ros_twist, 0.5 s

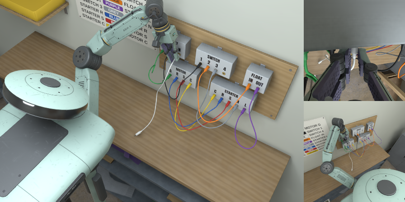R 699 -106 407, 9 -34 -94, 4 -94 34, 11. Base. Camera -238 -639 1410, 52 37 -77, 56 -83 -1

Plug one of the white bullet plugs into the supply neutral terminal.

twist: {linear: {x: 0.023, y: -0.001, z: 0.001}, angular: {x: 0.00, y: 0.00, z: 0.00}}
gripper: {position: 0.000}
cmd_vel: {linear: {x: 0.000, y: 0.000}, angular: {z: 0.000}}
